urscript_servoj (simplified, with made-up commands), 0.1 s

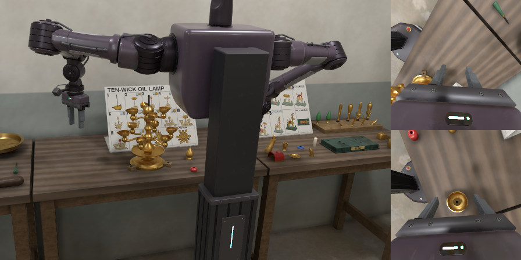R joints 82 78 -124 115 -37 -4 -135, 346 -270 850, 9 34 -94, 96 -28 0, 86. L joints 113 73 -129 100 -73 4 60, 431 415 974, 0 0 -100, 83 56 0, 48. Torso joints 811. Base. Camera -1130 516 1536, 87 -34 -35, -34 -94 6
right: servoj([1.4279, 1.3614, -2.1578, 2.0081, -0.6425, -0.0634, -2.3636])
right: rq_move(56)
left: servoj([1.9795, 1.2670, -2.2488, 1.7522, -1.2695, 0.0663, 1.0464])
left: rq_move(144)
set_torso([0.811])
set_base([0.000, 0.000, 0.0000])

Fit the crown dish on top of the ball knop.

right: servoj([1.3831, 1.3545, -2.1760, 1.9509, -0.5804, -0.0405, -2.4290])
set_base([0.000, 0.000, 0.0002])
